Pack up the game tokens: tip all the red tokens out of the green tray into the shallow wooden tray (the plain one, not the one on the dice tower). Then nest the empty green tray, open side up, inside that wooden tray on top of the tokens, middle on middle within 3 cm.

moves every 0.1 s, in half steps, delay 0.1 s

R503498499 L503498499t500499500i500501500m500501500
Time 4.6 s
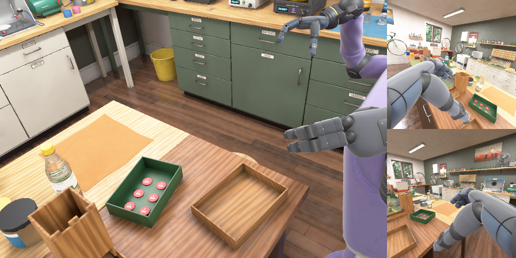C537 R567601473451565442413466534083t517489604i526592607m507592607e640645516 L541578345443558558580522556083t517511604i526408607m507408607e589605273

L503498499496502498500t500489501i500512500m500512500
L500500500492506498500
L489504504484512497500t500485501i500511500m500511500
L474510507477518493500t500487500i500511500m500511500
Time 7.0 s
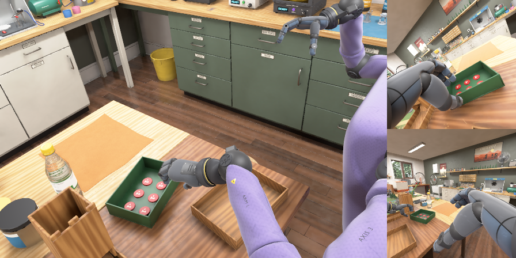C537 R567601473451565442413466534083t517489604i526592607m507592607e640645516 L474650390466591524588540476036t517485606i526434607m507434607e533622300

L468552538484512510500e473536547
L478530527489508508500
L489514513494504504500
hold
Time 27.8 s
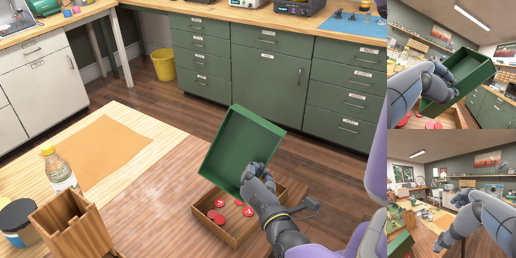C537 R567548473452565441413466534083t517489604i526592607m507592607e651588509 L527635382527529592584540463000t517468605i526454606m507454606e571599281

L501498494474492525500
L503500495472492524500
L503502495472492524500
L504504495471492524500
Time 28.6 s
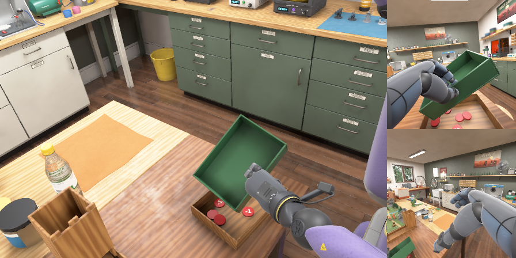C537 R567548473452565441413466534083t517489604i526592607m507592607e651588509 L526638379503567574574548453000t517467605i526454606m507454606e578597276

L504514500467496517500
L505516503467496517500
L505516503467496517500e481506511
L505518503466498515500e474504512
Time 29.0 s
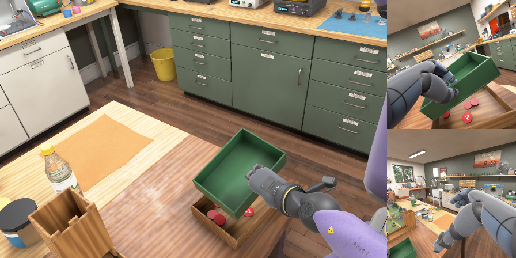C537 R567548473452565441413466534083t517489604i526592607m507592607e651588509 L526643379489585552570544443000t517467605i526453607m507453607e578599277

L505520504469498514500e474508516
L506518505471500513500i500519488m500511494e478512518
L505512503480500510500e484510514
L504506502488500505500
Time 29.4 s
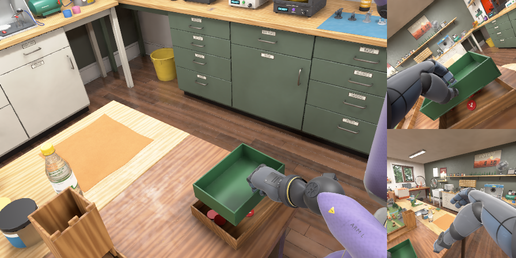C537 R567548473452565441413466534083t517489604i526592607m507592607e651588509 L527648379479593530566536434000t517467605i526453607m507453607e573601280

L504500502494500504500
hold
L503496499
hold
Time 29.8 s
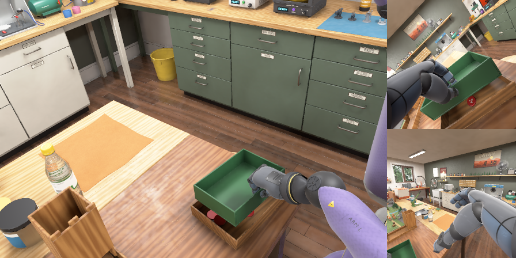C537 R567548473452565441413466534083t517489604i526592607m507592607e651588509 L527650379476594524565534432000t517467605i526453607m507453607e572602281

L503498499502500501500
L503502495506500501500
L503508490511498501500
L503522490511498501500
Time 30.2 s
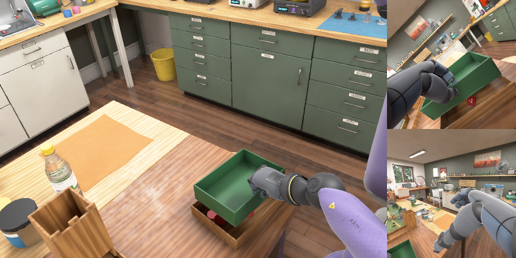C537 R567548473452565441413466534083t517489604i526592607m507592607e651588509 L527650379476594526565535433000t517467605i526453607m507453607e573602281

L503532495508500502500
L504538497
L503536499502500501500
L504532500
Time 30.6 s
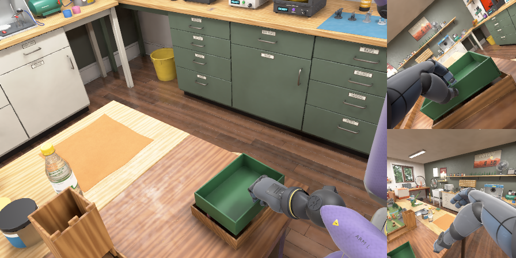C537 R567548473452565441413466534083t517489604i526592607m507592607e651588509 L527657377476592531565539435000t517467605i526453607m507453607e580607281

L502524501
L502514501
L503508499
hold
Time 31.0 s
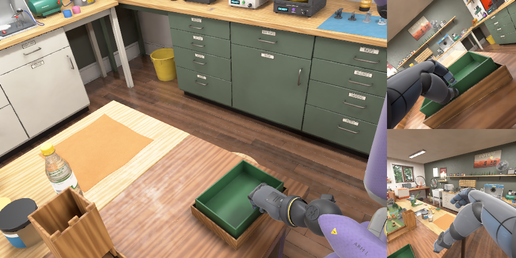C537 R567548473452565441413466534083t517489604i526592607m507592607e651588509 L527663378476592531566539435000t517467605i526453607m507453607e582611283

hold
L503498499
hold
Lt501493498i500504497m500496500
Lt500501500i500492499m500492499
Lt500501500i500489501m500489501
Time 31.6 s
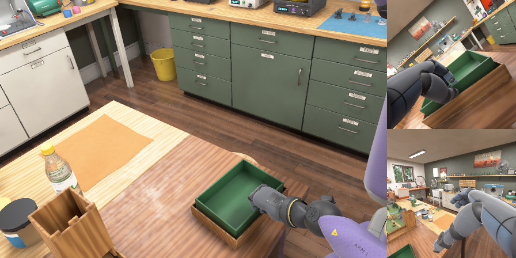C537 R567548473452565441413466534083t517489604i526592607m507592607e651588509 L527664378476592531566539436000t517467605i526453607m507453607e582611283

Lt500501500i500483504m500483504
Li500483503m500483503
Li500483502m500483502
Li500482500m500482500
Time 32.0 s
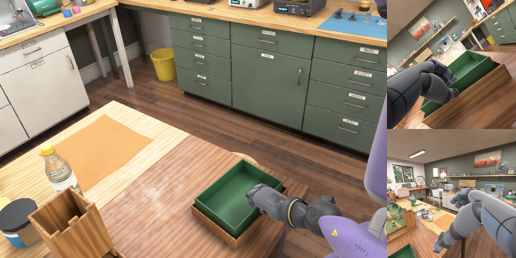C537 R567548473452565441413466534083t517489604i526592607m507592607e651588509 L527664377476592531566539436013t517467605i526439609m507439609e583611283

Li500482499m500482499
Li500482498m500482498
Li500484496m500484496
Li500488496m500488496
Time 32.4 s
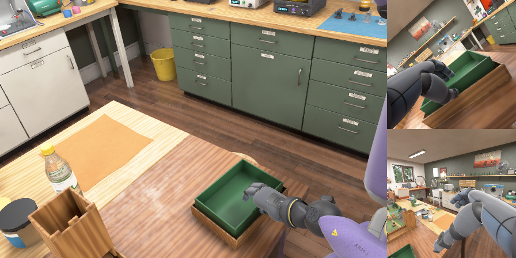C537 R567548473452565441413466534083t517489604i526592607m507592607e651588509 L527664377476592531566539436038t517467605i526414609m507414609e583611283

hold
Li500497499m500497499
L503496499
L503482499
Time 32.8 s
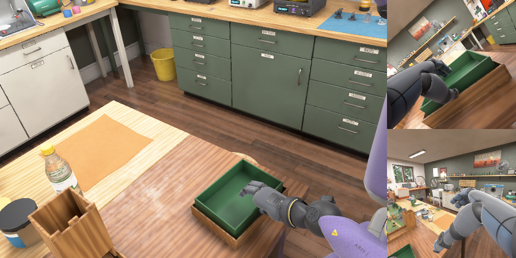C537 R567548473452565441413466534083t517489604i526592607m507592607e651588509 L527664377476592531566539436049t517467605i526403605m507403605e583611283

L501462498t500499500
L498434490t500499500
L496416480i500499500m500499500
L495412469
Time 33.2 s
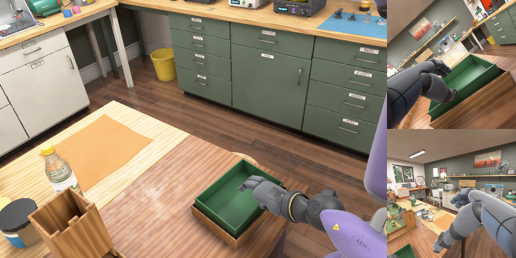C537 R567548473452565441413466534083t517489604i526592607m507592607e651588509 L527658377476592531566539436050t517467605i526402605m507402605e580606281

L493414459
L492426452e515432465
L491440445e536450471
L491460451e536464477
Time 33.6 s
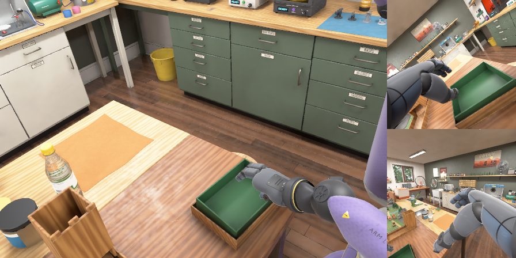C537 R567548473452565441413466534083t517489604i526592607m507592607e651588509 L525638369476592532565539435050t517467605i526401605m507401605e579590272

L494476466i500500499m500500499e519474489
L497488483e507486495
Le501496498
hold
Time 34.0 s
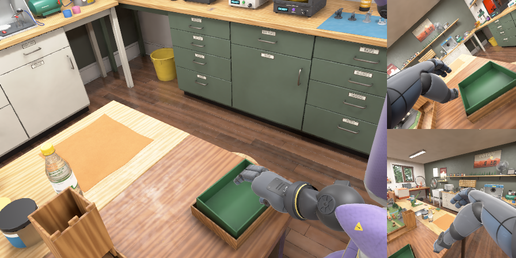C537 R567548473451565441413466534083t517489604i526592607m507592607e651588509 L523633361476592532565539435050t517467605i526401605m507401605e584583269

hold
hold
hold
hold
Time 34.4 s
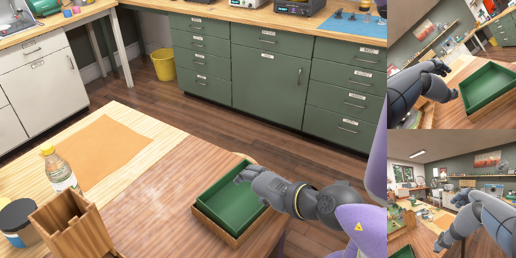C537 R567548473452565441413466534083t517489604i526592607m507592607e651588509 L523633361476592532565540435050t517467605i526401604m507401604e585583269

hold
hold
hold
hold
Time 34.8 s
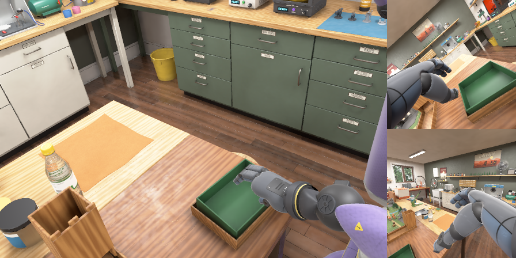C537 R567548473452565441413466534083t517489604i526592607m507592607e651588509 L523633361476592532565540435050t517467605i526401604m507401604e585583269

done
